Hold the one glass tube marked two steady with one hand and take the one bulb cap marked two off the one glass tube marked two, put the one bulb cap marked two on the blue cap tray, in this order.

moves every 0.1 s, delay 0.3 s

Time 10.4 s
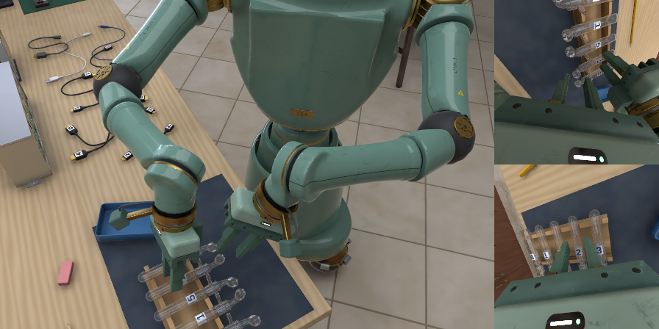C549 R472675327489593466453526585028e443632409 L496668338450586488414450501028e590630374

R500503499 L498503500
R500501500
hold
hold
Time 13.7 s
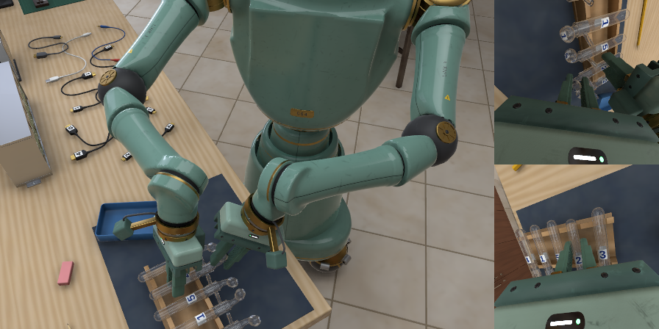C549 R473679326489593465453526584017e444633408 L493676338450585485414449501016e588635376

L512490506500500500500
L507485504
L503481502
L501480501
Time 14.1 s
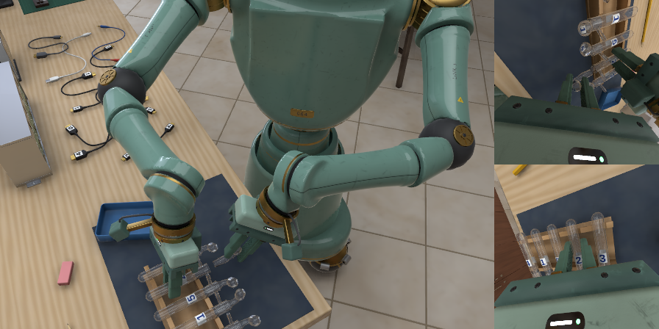C549 R471679325489593465453526585017e444633409 L500674342450585486414449501016e596635375

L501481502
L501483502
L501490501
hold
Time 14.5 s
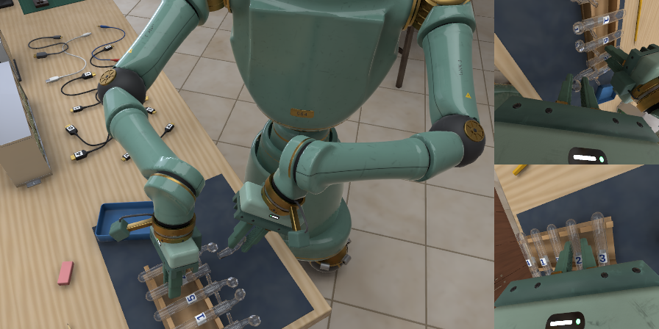C549 R471679325489593465453526585017e444633409 L501666342450585486414450501016e597631373

hold
hold
R500499501500500500511
hold
hold
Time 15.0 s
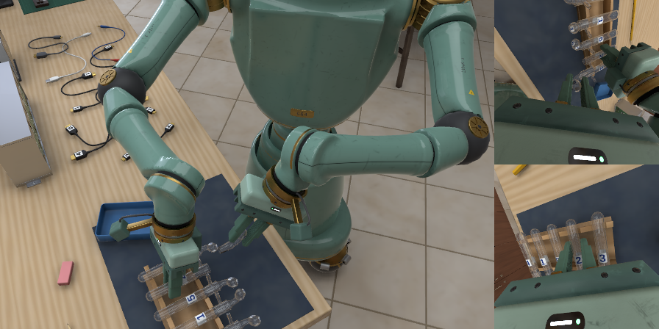C549 R471679325489593466453526585017e444633409 L501664342450585486414450501016e597629372

hold
R501496501
R501490503
R501483506
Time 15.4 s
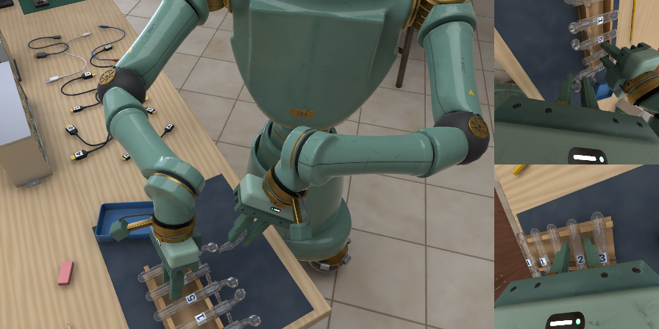C549 R471679325489593466453526585028e444633409 L501664342450585486414450501016e597630373

R500479508
R495476512
R487474518
R479474523 L498498501499501500500
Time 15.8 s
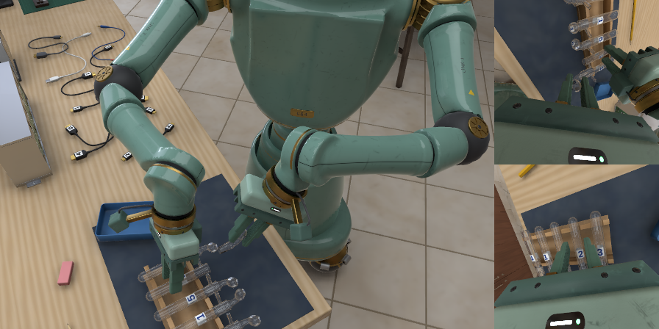C549 R472672328489593465453526585028e442631409 L501664342450585486414449501016e597630373

R472477527 L494496503497504500500
R468479529 L490493505494507500500
R467481529 L486492506492509500500
R466481529 L483492507490511500500
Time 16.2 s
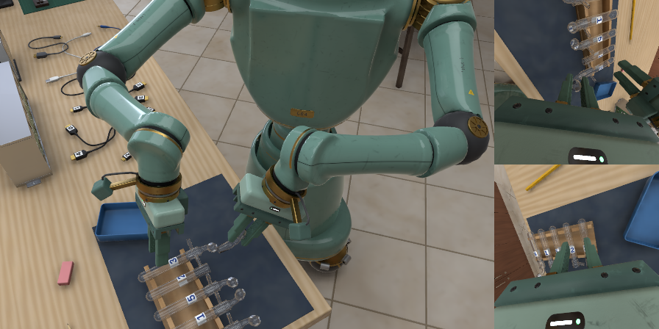C549 R463661337489593465453526585028e431626416 L500663343449585486414450504016e596629372

R466480529 L481492507489512500500
R468481528 L481494508489513500500
R469482527 L480495509489513500500
R473485524 L480496508489513500500
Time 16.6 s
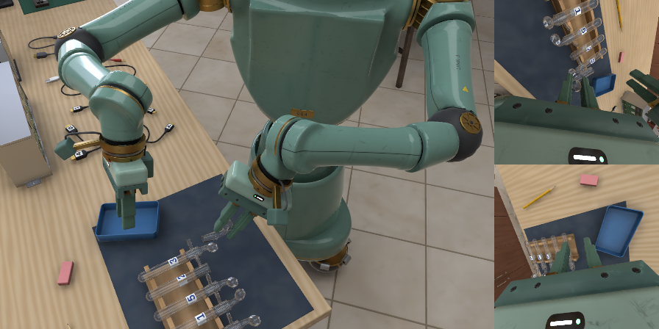C549 R448653350489593465453526584028e419621429 L493660346447583482416452525016e592627372

R480489518 L481497508489513500500
R488493511 L481498508489512500500
L481498508489512500500
R499499501 L481498508489513500500
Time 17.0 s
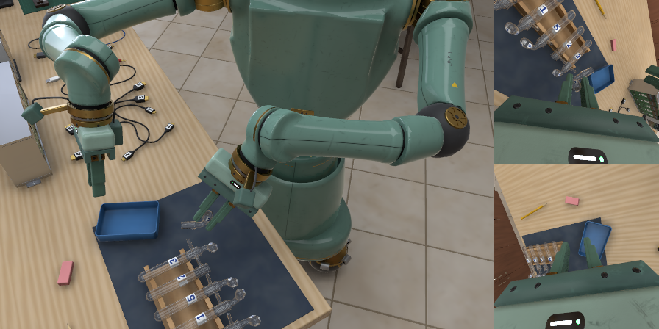C549 R437646360489593465453526584028e413617441 L484659349444580479424459550016e586625373

L480498508489513500500
L480499509490513500500
L481499509489513500500
L481499508489513500500
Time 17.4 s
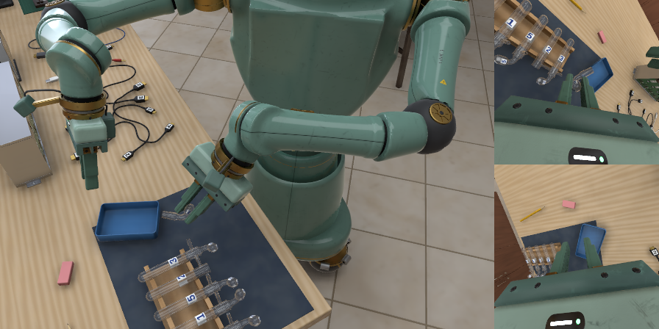C549 R436646361489593465453526585028e412616442 L475658353440577478435470570016e580624374

L480499509489513500500
L481501509489512500500
L481504509489512501500
L480509509489513501500
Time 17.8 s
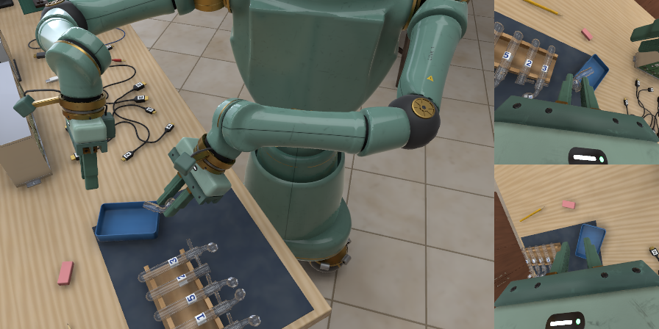C549 R436646361489593465454526585028e412616442 L466658356436573478451483586016e574623376

L481513508489513500500
L481516509490512500500
L482519509491511500500
L485520507492510500500
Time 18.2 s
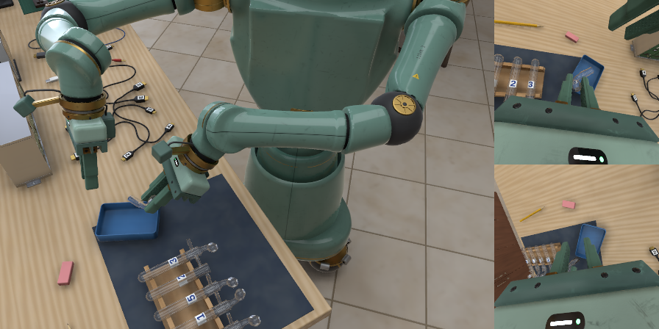C549 R436646361489593465454526585028e412616442 L457662360431570479469498595016e567625380

L489518505493508500500
L494512503496504500500
hold
hold
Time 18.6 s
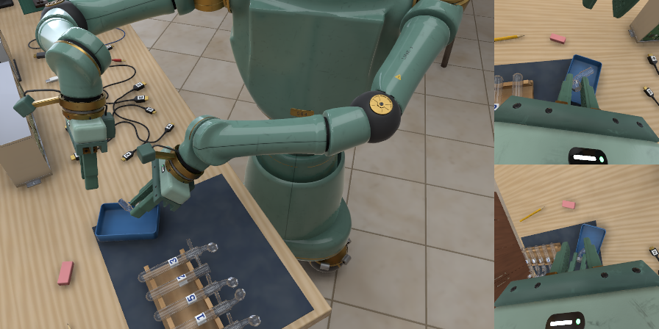C549 R435646361489593465454526585028e412616442 L450670363429568481484510598016e561628385

L501499500500500500500
hold
L500504501500501500500
L500511501500502500500
L501515500500502500500
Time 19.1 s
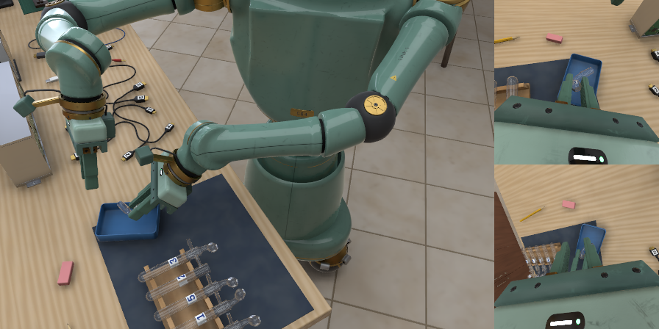C549 R436646361489593465454526585028e412616442 L450672363428567481485512598016e561629385

L501514500500502500500
L500512501
L500510501500501500500
L500508500
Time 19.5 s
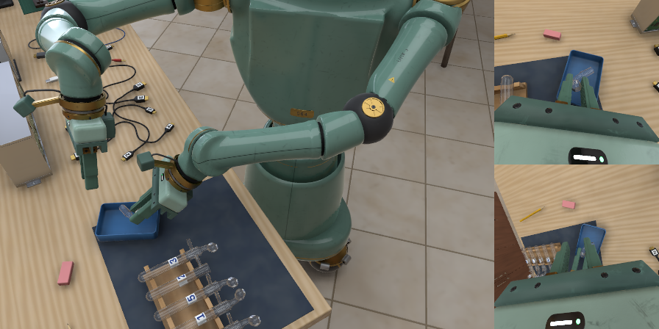C549 R435646361489593465454526585028e412616442 L450677363428567483488512599016e560632387

L500506501
L501504501
hold
hold
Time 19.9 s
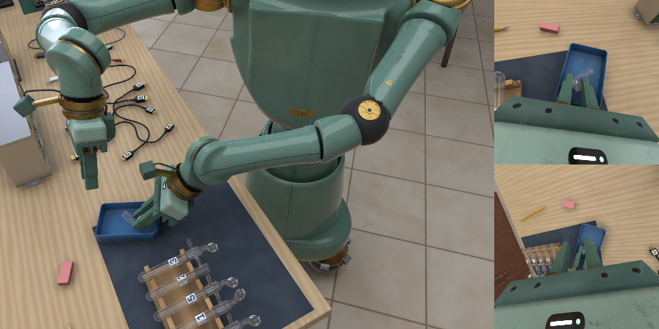C549 R435646361489593465454526585028e412616442 L449681363428567484489512599016e559634388

L500500500
hold
hold
L500499501500500500511
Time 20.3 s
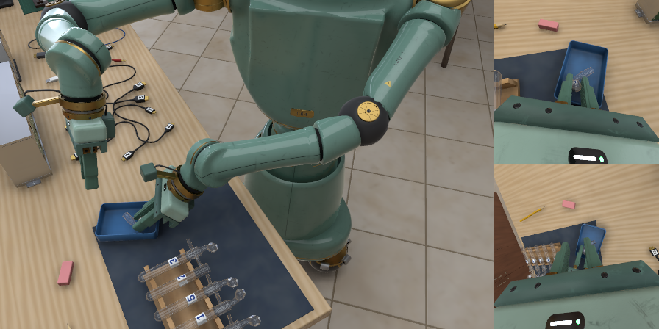C549 R436646361489593465454526585028e412616442 L450682363428567484489512599016e559634388

hold
hold
L501499500
L502496500
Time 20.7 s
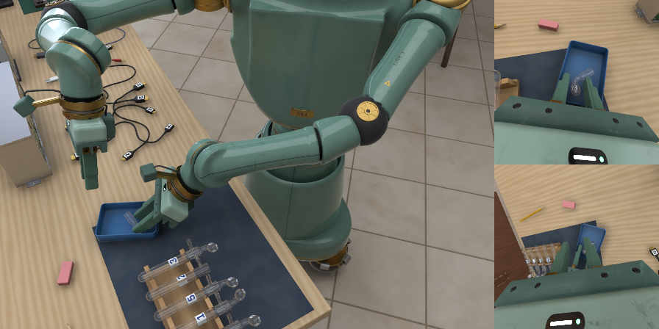C549 R436646361489593465454526585028e412616442 L449682363428567484489512599027e559634388

L504491501
L507486502
L510482503
L515476504e519494486
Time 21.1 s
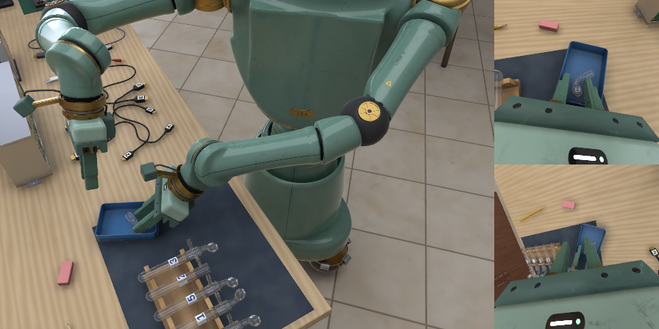C549 R435646361489593465454526585028e412616442 L450680363428567484489512599027e561633387

L520471505
L526467507
L530464509
L532463510
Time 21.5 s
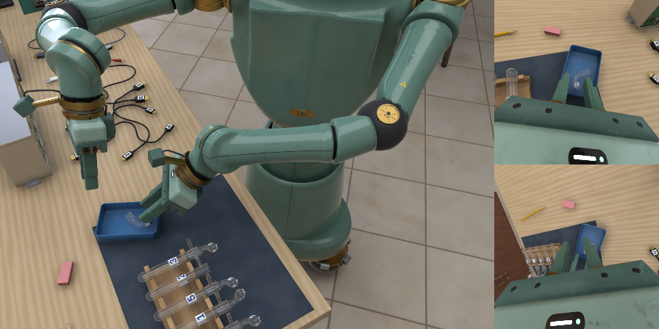C549 R435646361489593465454526585028e412616442 L457670365428567484489512599027e569630381

L532465510500501500500
L527471509
L520477507
L512486504
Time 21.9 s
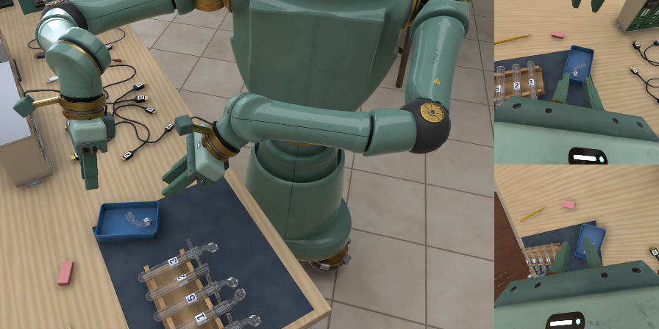C549 R436646361489593465454526585028e412616442 L470655369428567484489512599027e583623373

L505494502
hold
hold
hold
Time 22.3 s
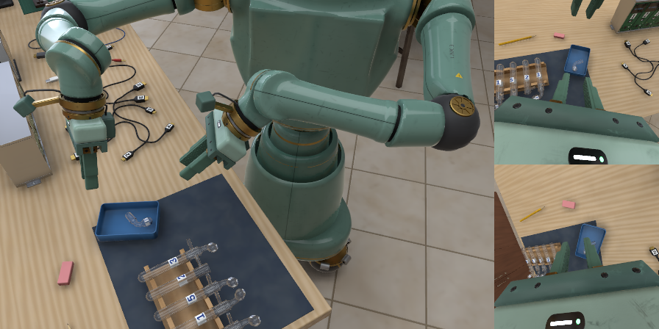C549 R436646361489593465454526585028e412616442 L476648371428567484489512599027e588619371

hold
hold
hold
hold
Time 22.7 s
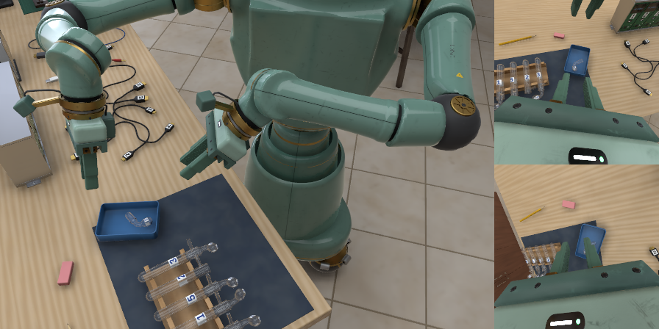C549 R436646361489593465454526585028e412616442 L476648371428567485490511599027e588619371

hold
hold
hold
hold
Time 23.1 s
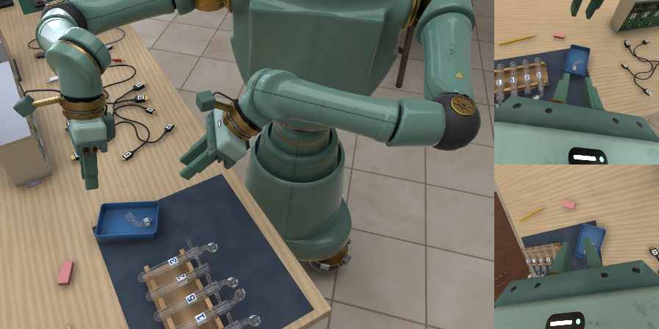C549 R436646361489593465454526585028e412616442 L476648371428567485490511599027e588619371

done
